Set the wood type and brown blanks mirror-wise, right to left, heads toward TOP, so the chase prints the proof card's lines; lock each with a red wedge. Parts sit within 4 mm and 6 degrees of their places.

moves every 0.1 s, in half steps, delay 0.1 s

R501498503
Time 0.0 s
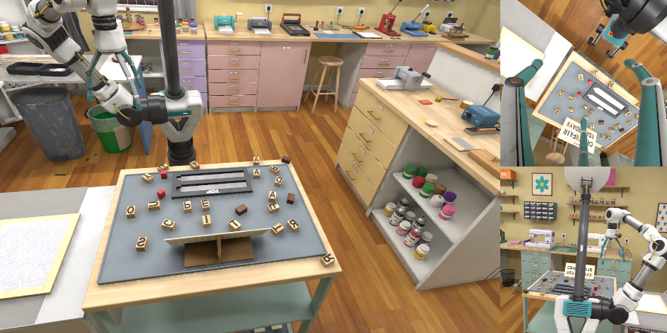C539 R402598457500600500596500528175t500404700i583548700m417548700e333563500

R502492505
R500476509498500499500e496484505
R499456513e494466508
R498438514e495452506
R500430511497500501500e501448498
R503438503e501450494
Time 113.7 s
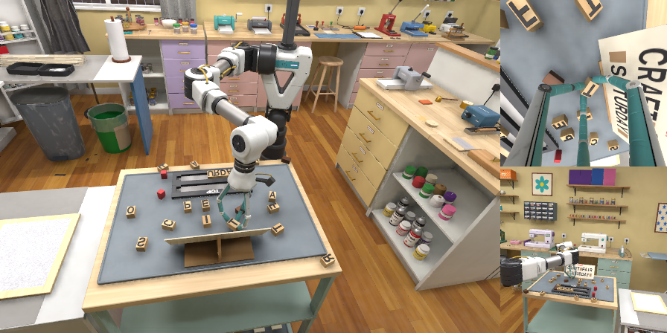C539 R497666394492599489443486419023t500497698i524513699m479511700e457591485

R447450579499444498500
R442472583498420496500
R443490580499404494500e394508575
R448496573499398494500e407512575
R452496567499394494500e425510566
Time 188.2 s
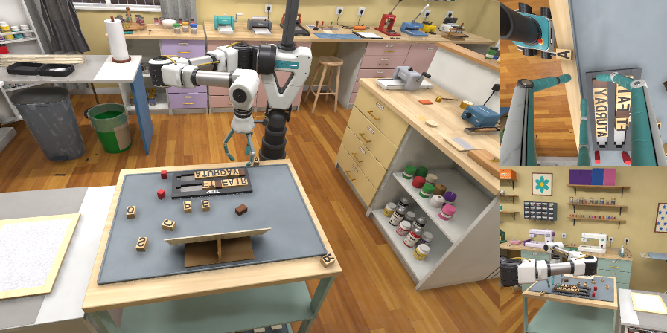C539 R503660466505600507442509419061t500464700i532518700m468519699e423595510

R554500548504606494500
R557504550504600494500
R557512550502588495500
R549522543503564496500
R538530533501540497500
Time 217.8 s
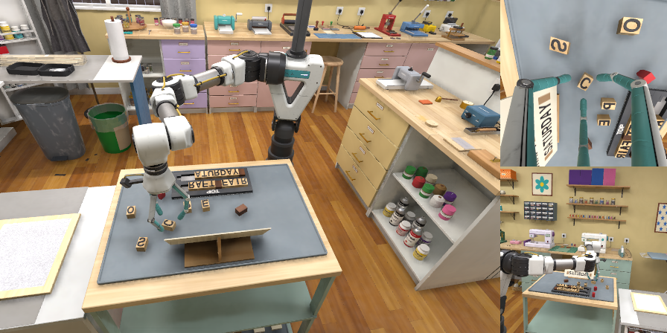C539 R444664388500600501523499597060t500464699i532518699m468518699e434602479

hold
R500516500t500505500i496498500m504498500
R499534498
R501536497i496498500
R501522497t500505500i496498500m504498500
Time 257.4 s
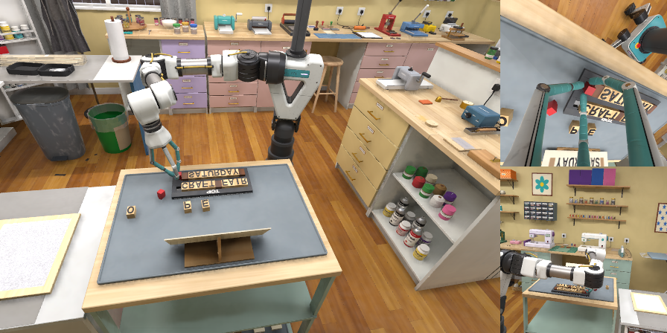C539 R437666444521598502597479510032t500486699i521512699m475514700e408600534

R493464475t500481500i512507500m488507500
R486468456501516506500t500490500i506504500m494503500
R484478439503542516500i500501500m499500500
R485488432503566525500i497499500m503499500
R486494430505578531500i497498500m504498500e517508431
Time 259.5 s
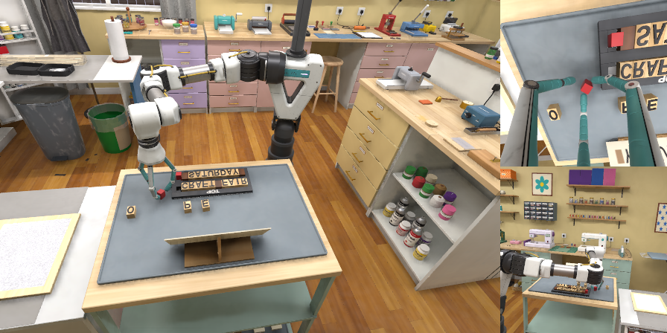C539 R429668422500600500589500454035t500476699i521512699m480512700e414605512

Rt500504500i496498500m504497500
Rt500504500i496498500m504497500
Rt500504500i496498500m505497500
Rt500504500i496498500m505498500
Rt500504501i501500500m501500500
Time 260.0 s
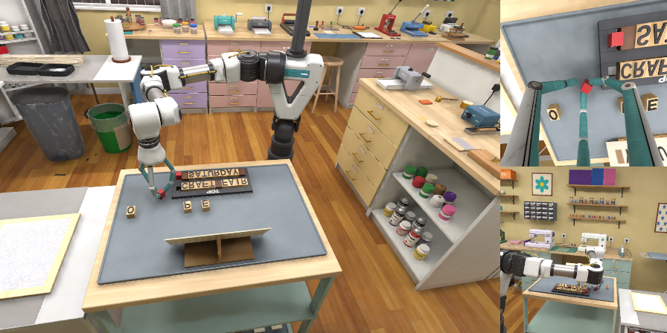C539 R429668422500600500589500454022t500482699i516509700m485508700e414605512

Rt500504501i501500500
Rt500504500
Rt500506500i499500500
Rt500506500
Rt500505500
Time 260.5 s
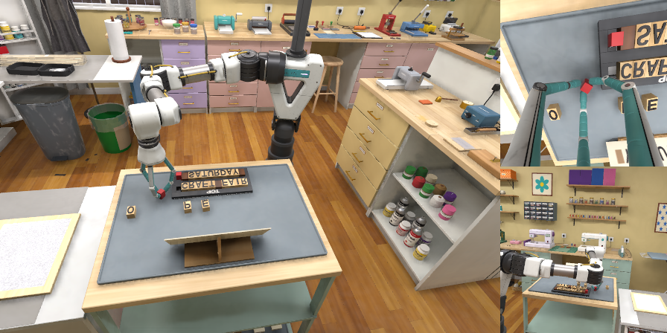C539 R429668422500600500589500454018t500490700i517509700m486508700e414605512

Rt500506500
Rt500503498i495497498m506497498
Rt500504498i491495497m510495497
Ri490495497m510495496
Rt500504499m509496497
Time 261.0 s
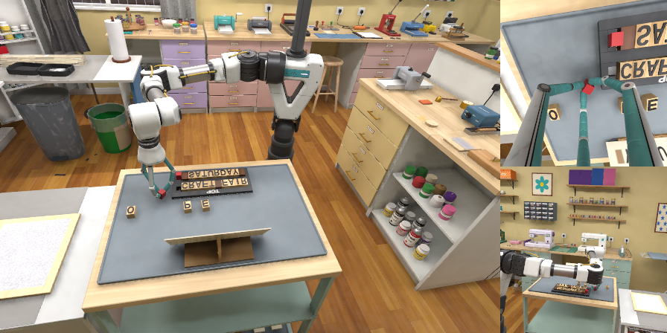C539 R429668422500600500589500454013t500495699i516508699m487506700e414605512

R503492501i491497498m509497497
R503472503i491498498m509498498
R509448505500494500500
R519432509506468495500t500503499
R533434514514438492500
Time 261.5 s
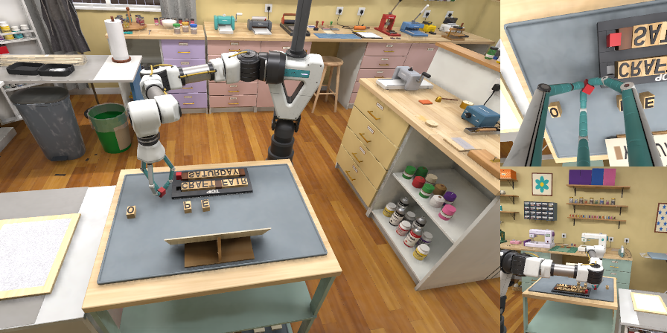C539 R430663422500600500590500456012t500495699i516509700m487507700e414604511

R546454519519416489500
R555478525520412491500
R554506526517430494500e511502475
R545522521512454497500
R526522514t500502499m510498497
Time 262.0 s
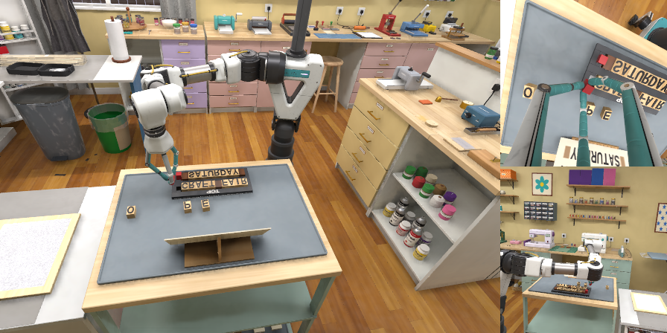C539 R440657427502599514599496511012t500495699i516509700m487507700e417603505

hold
R504502505
R503498501500500500500
R503498501t500502500
hold
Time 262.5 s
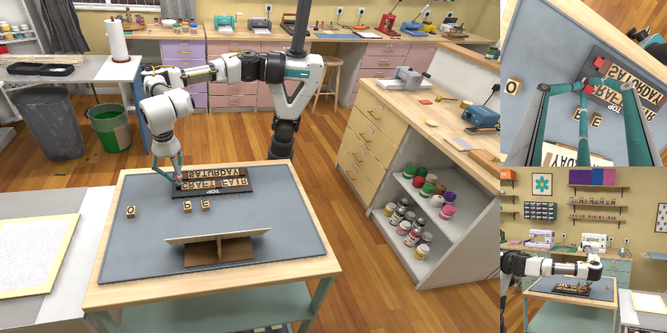C539 R442660428502599516598496517012t500495699i516509700m487507700e417603504

hold
Ri490498497m510498497
hold
hold
R498508501501500487500t500501499
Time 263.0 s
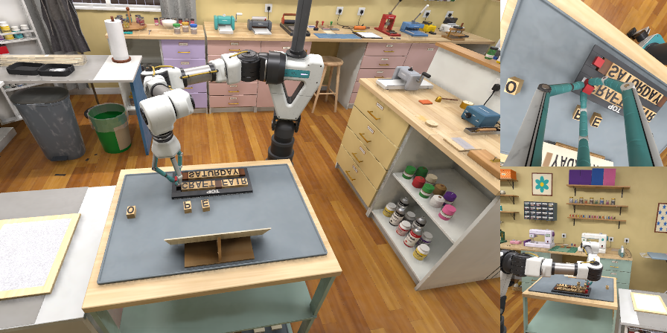C539 R442660428502599516598496517012t500495699i515509700m487507700e417603504

R495520502503500477500
R495526502503500477500
R498524501
R504514498
R505506498497500499500
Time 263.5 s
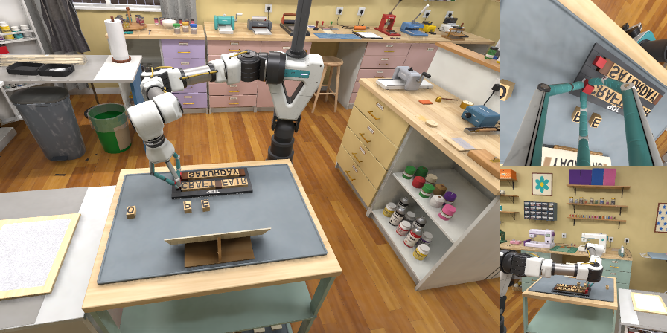C539 R442664428513597518597484517013t500495699i515509700m487507700e417605506

R503504503488500499500
R500508511477500497500
R498510516474500496500
R500512515479500497500
R502508510488500497500
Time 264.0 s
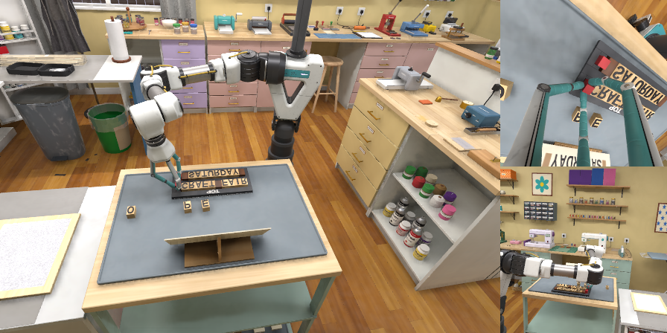C539 R442667429515599506597484519013t500495699i515509700m487507700e413605515

hold
hold
hold
hold
hold
hold
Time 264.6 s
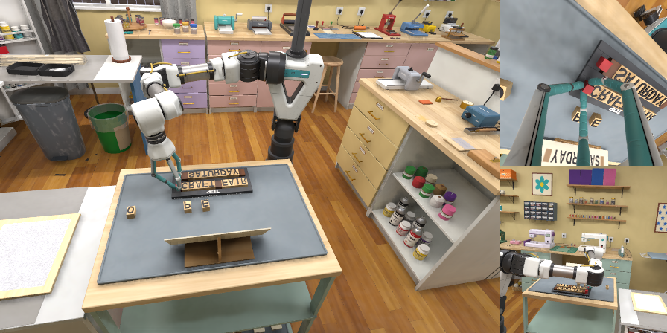C539 R442668429516599502597483519013t500495699i515509699m487507700e412605518

Rt500501500i493498498m508498497
R502498504
hold
Ri492498498
R503498503
Rm509499498
Ri496499499m505499499
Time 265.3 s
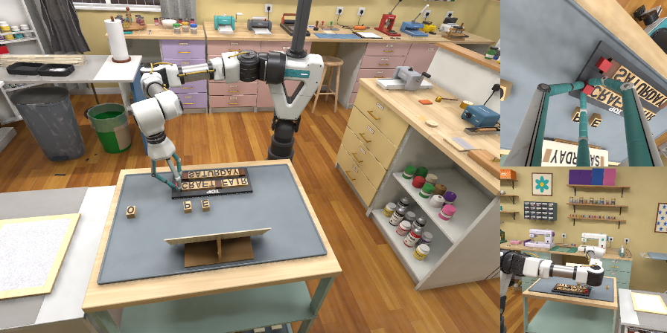C539 R442668429516599502597483519013t500495699i515509699m486507700e412605518

R503496503t500501500i501500500m501500500
Rt500499500i501501500m499500500
R503494503t500498500i502501500m499501500
R501492502t500497500i502502500m498502500
R501486502t500497500i503502500
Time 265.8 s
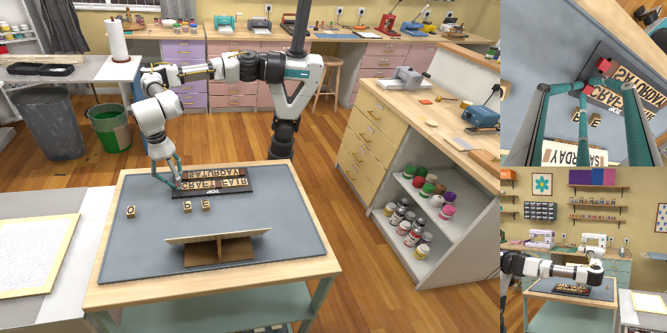C539 R442668430516599503597483519016t500493699i517510700m484508700e412605518

R501478502t500487500i507504500m494504500
R503464501t500482500i511506500m490507499
R508454503t500479500i514508500m486509499
R514446507t500481500i515509500m485509500
R530438513502504505500t500482500i515509500m484509500
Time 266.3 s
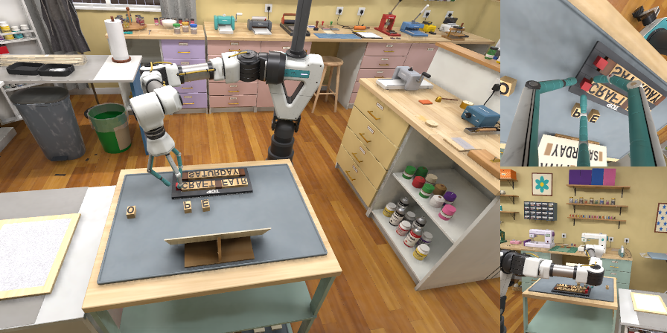C539 R442661430516599502597483519052t500471699i530518700m472516699e412603517

R544422520506510513500t500483500i515509500m485509500
R559406524510518522500t500483500i516509500m484509500e512474459
R570396528518528529500t500483500i516509500m485509500e523458435
R571398527521532532500t500483500i516509500m485509500e529438428
R566408525519528528500t500483500i515509500m485509500e528414441
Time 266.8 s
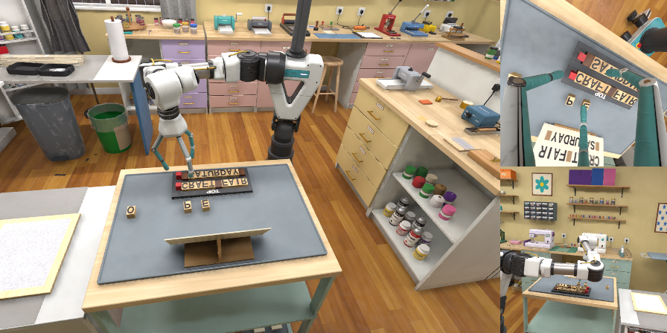C539 R452643435503600508600496506109t500442699i555532700m447530700e416596507

R556420523517524523500t500483500i515508500m485509500e527400457
R547434522511516515500t500483500i515508500m485509500
R537450518508510507500t500483500i515508499m485509499
R524474513t500483500i511507499m486508499e507470497
Rt500487500m491505500e502482504
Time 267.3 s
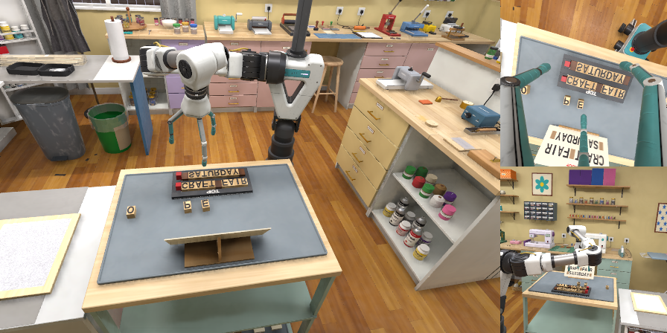C539 R462628440491598518599510492166t500414699i580546700m423545699e421580501

hold
hold
hold
hold
hold
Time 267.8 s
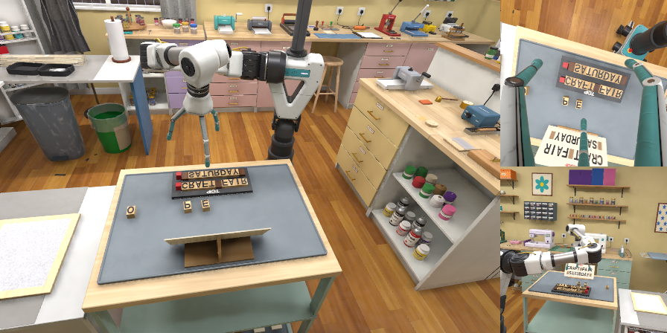C539 R463628440491598519599510492175t500404699i584549699m416549700e421579501

R504496500
hold
hold
hold
hold
hold
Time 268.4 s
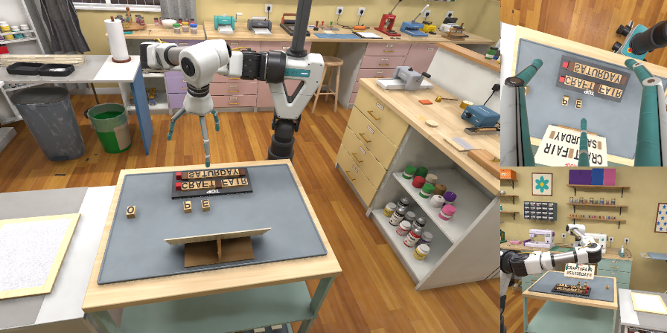C539 R463627440492598519599510492175t500404699i584549699m416549700e421579501

hold
hold
hold
hold
hold
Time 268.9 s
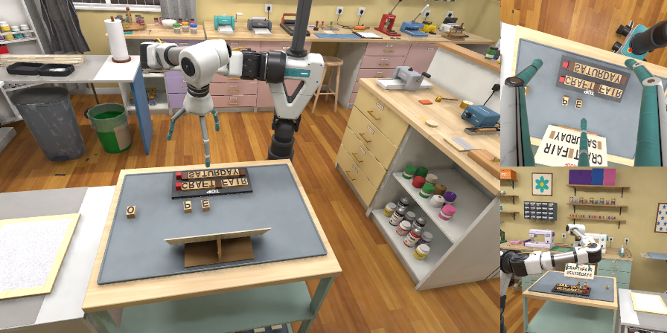C539 R463627440492598519599510492175t500404699i584549699m416549700e421579501

done
